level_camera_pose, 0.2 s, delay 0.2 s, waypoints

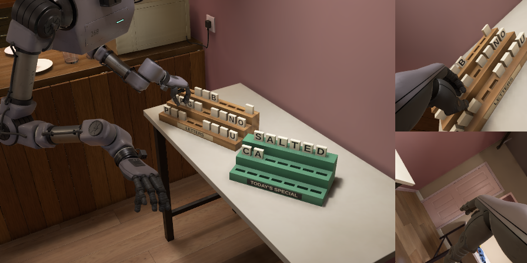R -153 751 867, 10 79 -60, 69 -49 -53, 96, tips 15 -12 123, 26 105 124, 5 106 125, -16 106 122, -40 102 103. L -100 837 1628, 6 99 16, -86 13 -50, 16, tips 15 -31 125, 22 -62 125, 5 -62 126, -11 -40 66, -27 -38 59. Base. Camera 965, -2 52 86, 100 4 0
R462688467510579440569451447096t500500500i500500500m500500500r500500500l500500500 L475709657506599516414513450016t500500500i500500500m500500500r500500500l500500500 B500500500

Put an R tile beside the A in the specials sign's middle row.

R462688467511579440569451447096 L467718667500598521436516425016t500501500m500501500r500500499l500500499
